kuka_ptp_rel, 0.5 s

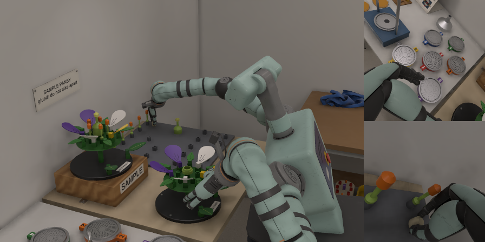R joints 107 72 -97 51 97 -74 89, 721 -536 795, 0 0 -100, 55 -84 0, 7, tips 12 24 105, 13 51 106, 6 37 62. L joints 159 147 -77 134 -99 123 -108, 329 352 1038, 36 -80 -48, -52 -60 62, 81, tips 13 10 103, 18 -89 104, 3 -89 105. Torso joints 74. Base. Camera 119 1372 1680, 22 -89 -41, -97 -23 -3

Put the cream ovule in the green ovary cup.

R: PTP_REL {A1 6.98, A2 2.52, A3 -2.52, A4 2.79, A5 2.79, A6 -4.62, A7 -0.50}
R: GRIP(0.0)
R: SET_thumb({thumb_x 0.7, thumb_y 5.8, thumb_z -0.2})
R: SET_index({index_x 1.0, index_y -3.6, index_z -0.3})
R: SET_middle({middle_x 0.0, middle_y 0.0, middle_z -3.2})
L: PTP_REL {A1 0.00, A2 -0.08, A3 0.38, A4 -0.13, A5 0.06, A6 0.27, A7 -0.08}
